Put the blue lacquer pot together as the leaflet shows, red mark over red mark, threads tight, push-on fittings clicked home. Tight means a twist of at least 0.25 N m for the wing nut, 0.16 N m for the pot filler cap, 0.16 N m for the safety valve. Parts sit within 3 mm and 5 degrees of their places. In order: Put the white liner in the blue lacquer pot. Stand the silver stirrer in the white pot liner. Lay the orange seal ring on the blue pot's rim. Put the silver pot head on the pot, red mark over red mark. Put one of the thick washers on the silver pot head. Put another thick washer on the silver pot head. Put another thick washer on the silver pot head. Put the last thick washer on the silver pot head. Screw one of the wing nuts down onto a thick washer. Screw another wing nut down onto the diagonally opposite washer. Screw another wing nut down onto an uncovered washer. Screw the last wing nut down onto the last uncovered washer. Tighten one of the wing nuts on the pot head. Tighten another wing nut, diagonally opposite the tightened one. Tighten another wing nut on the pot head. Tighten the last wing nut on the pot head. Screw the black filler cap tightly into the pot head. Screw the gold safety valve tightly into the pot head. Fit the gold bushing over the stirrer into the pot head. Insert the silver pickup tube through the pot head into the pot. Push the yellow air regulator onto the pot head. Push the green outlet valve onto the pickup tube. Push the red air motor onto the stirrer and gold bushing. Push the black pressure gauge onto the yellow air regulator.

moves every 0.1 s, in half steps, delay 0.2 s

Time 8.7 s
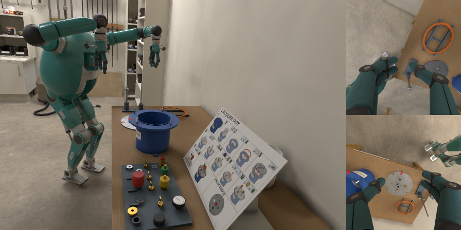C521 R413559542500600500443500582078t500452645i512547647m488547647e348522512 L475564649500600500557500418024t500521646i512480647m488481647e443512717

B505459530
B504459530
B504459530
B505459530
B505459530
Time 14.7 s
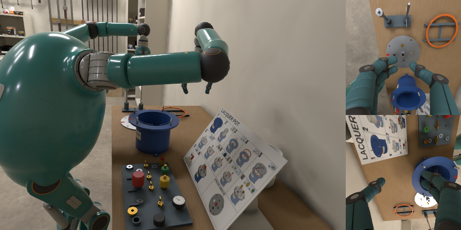C521 R532559477500600500401500483078t500452645i512547647m488547647e531522405 L461564578500600500599500517024t500521646i512480647m488481647e387512579

B501487509
B502488508
B501490508
B501491507
B501492506
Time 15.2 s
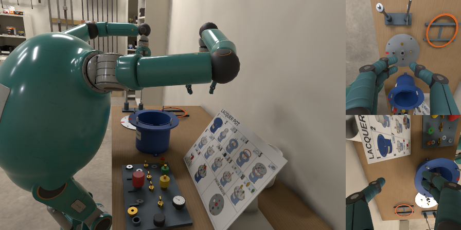C521 R537559477500600500402500480078t500452645i512547647m488547647e538522405 L462564576500600500598500520024t500521646i512480647m488481647e388512574

B501493505
B500494505
B500494504
B500495503
B500497502
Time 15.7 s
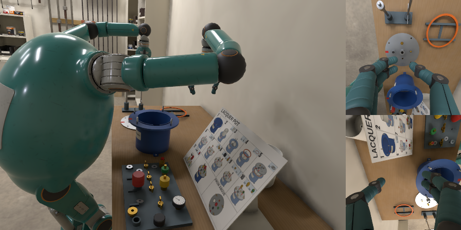C521 R539559477500600500403500478078t500452645i512547647m488547647e542522406 L463564575500600500597500522024t500521646i512480647m488481647e389512572

B501498501
hold
hold
hold
hold
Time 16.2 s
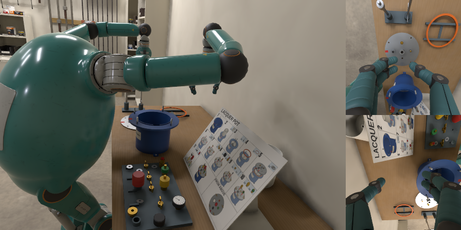C521 R540559477500600500403500477078t500452645i512547647m488547647e543522406 L463564575500600500597500523024t500521646i512480647m488481647e389512571

R525494502
R552488503
R577484500e500490509
R592482495e498486505
R600484487e499488507
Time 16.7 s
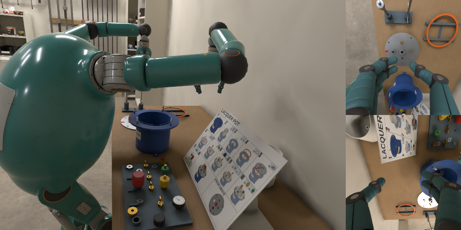C521 R550557478499600500403499477078t500452645i512547647m488547647e543521407 L463564575500600500597500523024t500521646i512480647m488481647e389513571

R601488480
R599496470
R594500461499498498500
R590510452
R584518444
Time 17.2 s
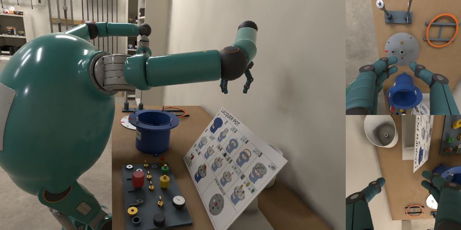C521 R577555471499600500403499477078t500452645i512547647m488547647e543520409 L463564575500600500597500523024t500521646i512480647m488481647e389512571

R577530438
R568542436
R559554436
R549564438
R538578448500498500500
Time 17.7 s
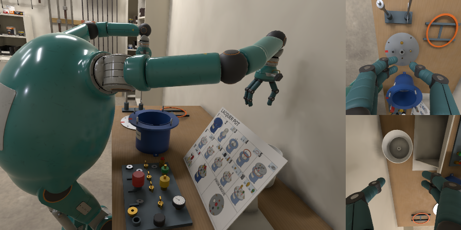C521 R597564455500600500403499476078t500452645i512547647m488547647e543523406 L463564575500600500597500523024t500521646i512480647m488481647e389512571

R528586456
R520594467
R513596476
R508582488
R504562494
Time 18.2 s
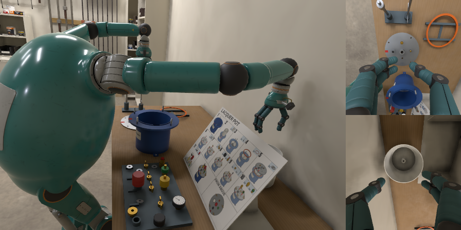C521 R604588443499600500403499476078t500452645i512547647m488547647e543531400 L463564575500600500597500523024t500521646i512480647m488481647e389513571

R501534497
hold
R501498502
hold
R500502500
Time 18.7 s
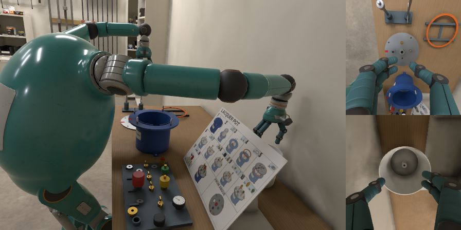C521 R604597442500600500403499476078t500452645i512547647m488547647e543534400 L463564575500600500597500523024t500521646i512480647m488481647e389512571

R498512501
R498524501501500497500
R497538503
R499548503
R499554503
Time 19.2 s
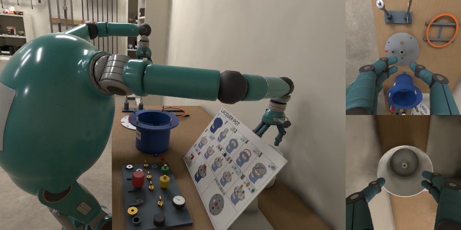C521 R604602443501600500403501476078t500452645i512547647m488547647e543535399 L463564575500600500597500523024t500521646i512480647m488481647e389512571

R500552500
R499542498
R500530500t500495500i500505500m500505500
R500516500t500488500i500512500m500512500
Rt500488500
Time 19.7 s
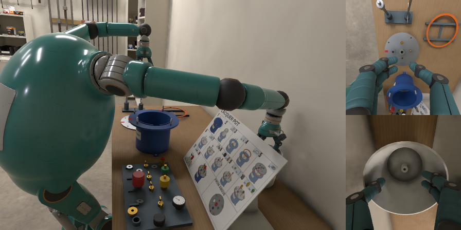C521 R604614443501600500403501476080t500451646i512548647m488548647e543541401 L463564575500600500597500523024t500521646i512480647m488481647e389513571

Rt500489499i500509499m500510499
Rt500489498i500509498m500510498
Rt500488498i500510498m500511498
Rt500487497i500512498m500513498
Rt500485496i500513497m500514497
Rt500484496i500514497m500515497
Rt500482495i500516496m500516496
Rt500480494i500517496m500518495
Rt500479494i500518496m500519495
Rt500477493i500519495m500520494
Ri500521495m500522494
Rt500476492i500522494m500523493
Rt500475492i500523494m500524493
Rt500474491i500524493m500526492
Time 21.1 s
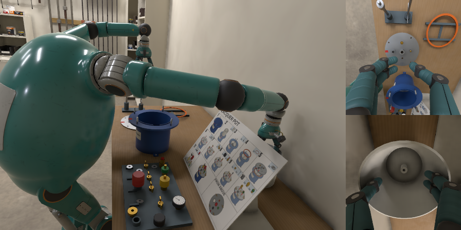C521 R604614443500600500403501476091t500444647i512553648m488553648e543541401 L463564575500600500597500523024t500521646i512480647m488481647e389513571

Ri500525492m500527491
Rt500473490i500526491m500528491
Rt500472489i500527491m500529490
Rt500471489i500528490m500530489
Rt500470489i500529490m500531489
Rt500469488i500529489m500532488
Rt500468487i500530489m500533488
Ri500531488m500534487
Ri500532488m500535487
Ri500533488m500536486
Ri500534487m500537485
Rm500537485
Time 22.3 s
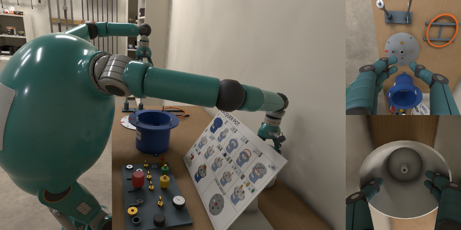C521 R604614443501600500403501476091t500446647i512555648m488555648e543541401 L463564575500600500597500523024t500521646i512480647m488481647e389512571

Ri500535486m500538484
Ri500535486m500538484
Ri500536485m500539483
Ri500536485m500539483
Ri500537485m500540483
Ri500537484m500540482
Ri500538484m500541482
hold
hold
Ri500538483
hold
Ri500539483
hold
Ri500539482
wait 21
Ri500538482
hold
hold
hold
hold
hold
hold
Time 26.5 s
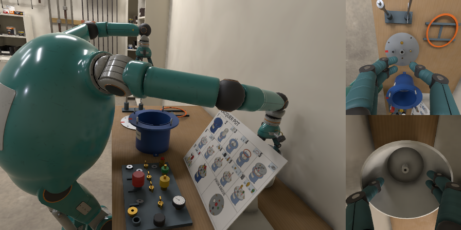C521 R604614443501600500403501476092t500449647i512559648m488558648e543541401 L463564575500600500597500523024t500521646i512480647m488481647e389512571

hold
hold
hold
hold
hold
hold
Ri500539482
hold
hold
hold
hold
hold
hold
hold
hold
hold
hold
hold
hold
hold
hold
hold
hold
hold
hold
hold
Ri500540482
hold
hold
hold
Ri500538482
hold
hold
hold
hold
Ri500537482
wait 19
Ri500538482
hold
hold
hold
hold
hold
hold
R500492500
R499480503i500539482
R498462514
R492448530
R486444557
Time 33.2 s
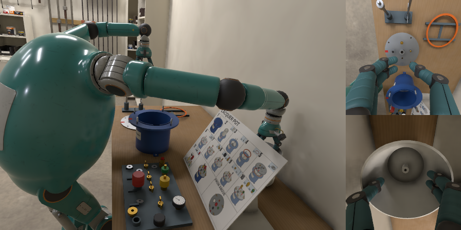C521 R604610444501600500403501476091t500449647i512558647m488558648e544539401 L463564575500600500597500523024t500521646i512480647m488481647e389512571

R482444576
R479446589
R479446589
R475448590
R473450589
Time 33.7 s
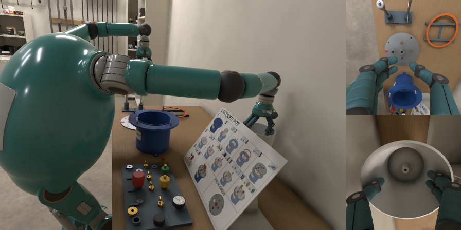C521 R599595464501600500403501475091t500449647i512558647m488558648e545536412 L463564575500600500597500523024t500521646i512480647m488481647e389512571

R469452591
R467456592
R464460594
R458462592
R448462583
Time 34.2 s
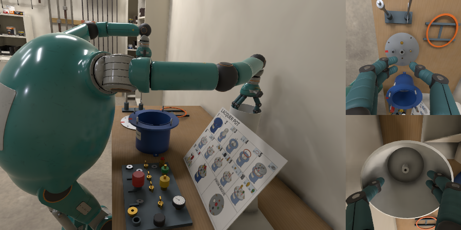C521 R590583489501600500403501476091t500449647i512558647m488558648e544532431 L463564575500600500597500523024t500521646i512480647m488481647e389512571

R436462571
R421462554
R409464537502500499500
R403468514
R398470498
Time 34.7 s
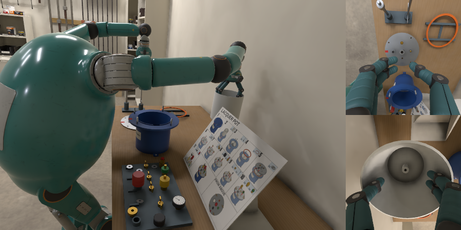C521 R571573507502600500403502476091t500449647i512558647m488558648e542529439 L463564575500600500597500523024t500521646i512480647m488481647e389512571

R397472492500500500500
R397472490e502472475
R398474487e500468480
R395476486e499478489
R394482485
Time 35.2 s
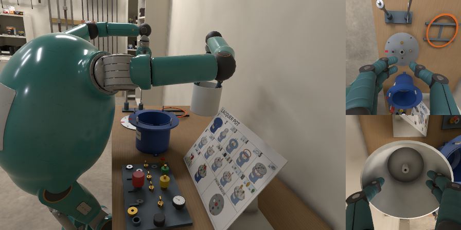C521 R544565505503600501403503476091t500449647i512558647m488558648e543524432 L463564575500600500597500523024t500521646i512480647m488481647e389512571

R396486484e497476497
R395486482e494468501
R394492480e493476510
R394500480
R396502479500500500500
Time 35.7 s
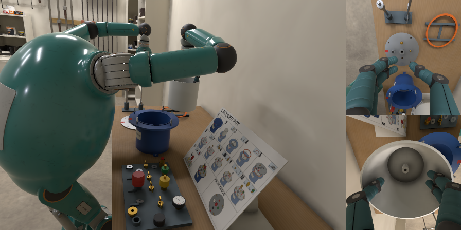C521 R515561500503600501403503476091t500449647i512558647m488558648e542518433 L463564575500600500597500523024t500521646i512480647m488481647e389512571

R402504479
R412510481
R437528487
R466542493
R488540497
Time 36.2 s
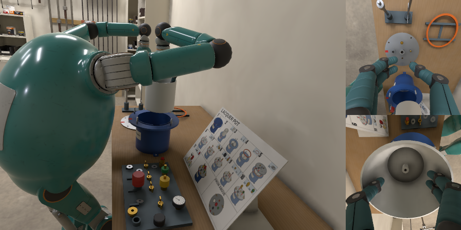C521 R491565495503600501403503476091t500449647i512558647m488558648e540517441 L463564575500600500597500523024t500521646i512480647m488481647e389512571

R497526499
R500512500
hold
hold
hold
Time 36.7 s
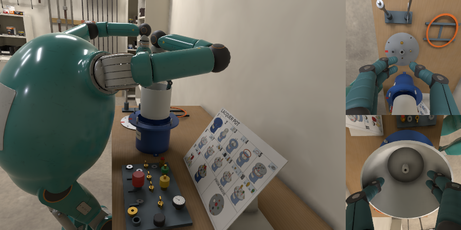C521 R489571495503600501403503476091t500449647i512558647m488558648e540520442 L463564575500600500597500523024t500521646i512480647m488481647e389512571

hold
hold
hold
Ri500539482
hold
hold
hold
hold
hold
hold
hold
hold
hold
hold
hold
hold
hold
hold
hold
hold
hold
hold
hold
hold
hold
hold
hold
hold
hold
Ri500538482
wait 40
Ri500537482
hold
hold
hold
Ri500539483
hold
Ri500539482
hold
hold
hold
hold
hold
hold
hold
hold
hold
hold
hold
hold
hold
hold
hold
R498508501
R497520499502500499500
R497534499
R499546498
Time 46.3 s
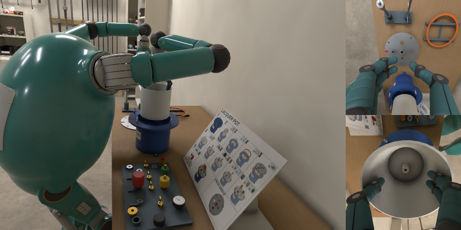C521 R489573495503600501403503476091t500450647i512559647m488558647e540521442 L463564575500600500597500523024t500521646i512480647m488481647e389512571

R498564501
R498580501
R500590500
R502592499e502548499
R500582500e500542500
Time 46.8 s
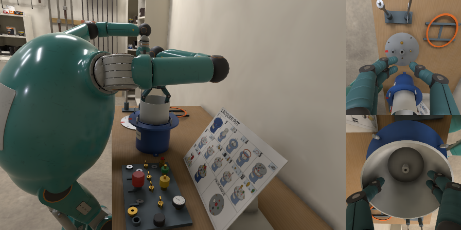C521 R488592495503600501403503476092t500450647i512559647m488558647e541533443 L463564575500600500597500523024t500521646i512480647m488481647e389512571

R500568500e498538501
R500548500
R500528500
R500510500
hold
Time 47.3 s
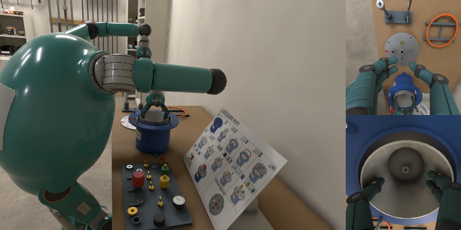C521 R488608495503600501403503476092t500450647i512559647m488558647e541541443 L463564575500600500597500523024t500521646i512480647m488481647e389512571

R500500500
hold
hold
hold
hold
hold
hold
Ri500539482
hold
hold
hold
Ri500538482
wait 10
Ri500537482
hold
hold
hold
hold
R499504498i500538482
R499510498
R498514501499500498500
R501512502
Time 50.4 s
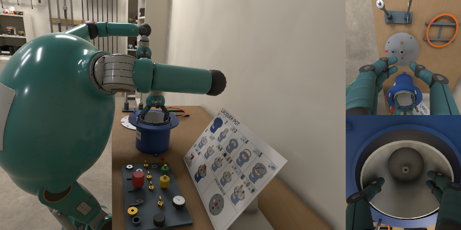C521 R488610494503600501403503476091t500450647i512558647m488558647e541543443 L463564575500600500597500523024t500521646i512480647m488481647e389512571

R500508500
hold
Ri500539482
Rt500494497i500503497m500504497
Rt500500498i500502499m500503499
Rt500505499i500497500m500498500
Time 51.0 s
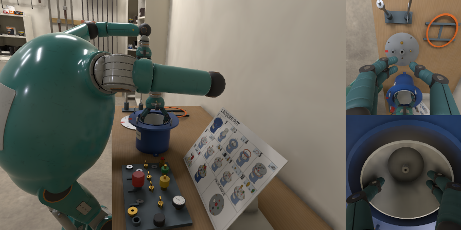C521 R488612495503600501403504476091t500450647i512558647m488558647e540544443 L463564575500600500597500523024t500521646i512480647m488481647e389512571

Rt500508499i500494501m500495501
Rt500508499i500493501m500493501
R500500500
Rt500504500i500495500m500495500
Rt500490501i500499499m500501499
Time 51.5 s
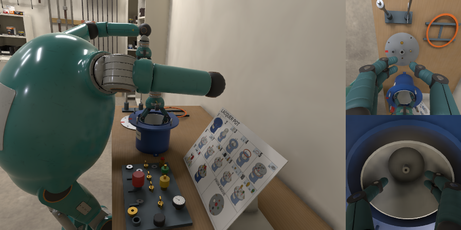C521 R488612495504600501403504476073t500461645i512551647m488551648e540544443 L463564575500600500597500523024t500521646i512480647m488481647e389512571

Ri500499499m500499499
Rm500499499
hold
R500496500
R500474500
